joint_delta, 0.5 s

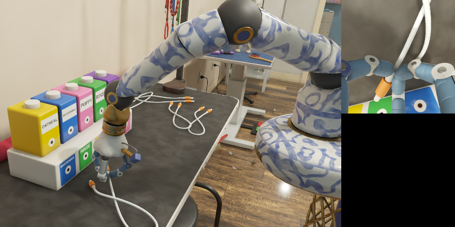R joints -25 64 -32 81 44 39 -42, 640 42 46, 15 -2 -99, 94 32 13, 2, tips 0 -15 132, 2 2 132, -7 5 132. Torso joints 585. Base. Camera 526 802 582, -6 -91 -40, -100 4 7

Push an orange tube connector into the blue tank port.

R564447495453428602327519t500522483i473484467m526485471
